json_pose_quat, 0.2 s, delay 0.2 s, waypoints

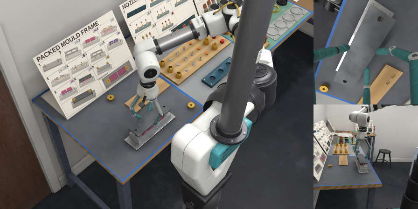R 427 -188 881, 2 -1 -100, 100 -2 2, 59, tips 0 -45 199, 25 17 199, -26 18 198. Base. Camera -283 517 2182, 43 -46 -78, -72 -69 1
{"arm": {"position": [0.427, -0.188, 0.881], "rotation": [0.010, 0.715, 0.699, 0.006], "gripper": 0.059, "thumb": [0.000, -0.045, 0.199], "index": [0.025, 0.017, 0.199], "middle": [-0.026, 0.018, 0.198]}, "base": [0.000, 0.000, 0.000]}

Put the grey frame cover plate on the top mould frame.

{"arm": {"position": [0.427, -0.188, 0.867], "rotation": [0.005, 0.712, 0.702, 0.002], "gripper": 0.044, "thumb": [0.000, -0.024, 0.196], "index": [0.023, 0.002, 0.196], "middle": [-0.024, 0.004, 0.196]}}
